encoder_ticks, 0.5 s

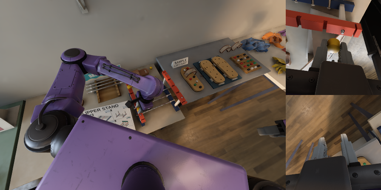R joints 87 115 105 130 -38 -123 -129, 300 -460 332, 0 0 -100, -13 99 0, 31. L joints 85 33 87 131 -42 -122 91, 272 89 233, -18 21 -96, -77 -64 0, 26. Torso joints 835. Base. Head 17 63. Camera 111 19 751, 43 13 -89, 30 -96 0
3039,3354,3247,3524,1612,650,577,31,3020,2426,3032,3540,1567,656,3082,26,835,0,0,2048,2243,2765

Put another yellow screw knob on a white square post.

3040,3355,3246,3523,1611,651,575,31,2993,2389,3011,3534,1520,680,3100,12,835,0,0,2048,2242,2764
